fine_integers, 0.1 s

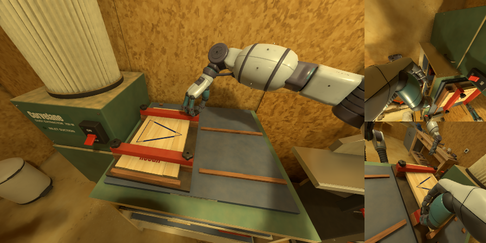R 746 -68 909, 0 0 -100, -49 87 0, 26, tips 20 34 153, 30 79 154, 6 82 154. L 296 473 912, 51 -86 0, 0 0 100, 45, tips 21 -25 153, 30 -90 154, 6 -90 155. Base. Head 0 40. Camera 259 -1 1252, 77 0 -64, 0 -100 0
74636,-6787,90864,7983,-30373,-49,2634,1958,3411,15275,3043,7928,15429,573,8241,15430,29638,47332,91240,15313,4177,4229,4521,2146,-2484,15267,2998,-9041,15436,617,-9048,15486,0,0,0,-10,6990

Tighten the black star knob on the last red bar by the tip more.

74747,-6598,90865,4358,-31104,-50,1135,2635,6713,14169,2974,5829,14735,637,7124,15019,29657,47365,91211,15311,4179,4226,4528,2155,-2481,15268,3005,-9091,15471,618,-9078,15438,-5,-1,0,-22,6994
